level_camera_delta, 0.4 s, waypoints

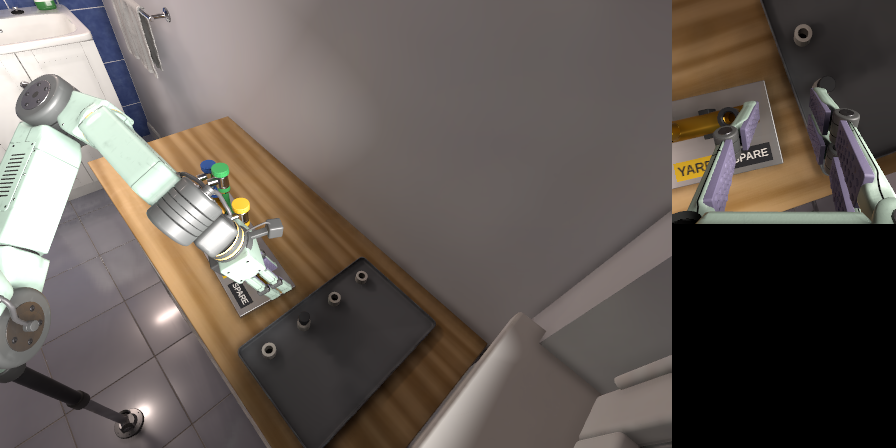R -67 554 336, 40 90 17, 39 0 -92, 46. Base. Camera 688, 8 75 65, 99 -10 0

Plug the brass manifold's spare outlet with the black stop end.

R563539460500511500500 B500500500
